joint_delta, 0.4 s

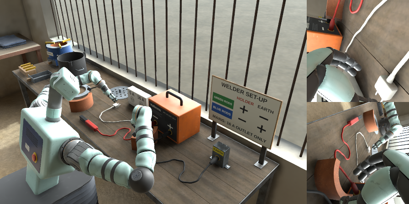R joints 40 94 9 130 -85 77 114, 442 -230 204, 42 1 -91, 0 100 0, 41, tips 13 13 104, 18 66 105, 3 66 105. L joints 61 75 -30 85 -91 77 73, 630 319 71, 46 -1 -89, 4 100 0, 54, tips 13 -6 104, 18 -73 105, 3 -73 105. Torso joints 104. Base. Camera -207 -1095 1010, 56 65 -52, 75 -66 -3

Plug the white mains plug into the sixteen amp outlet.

R501500499500500500500501t500500500i500500500m500499500 L489480492482494480492501t500500500m499500500 B500500500
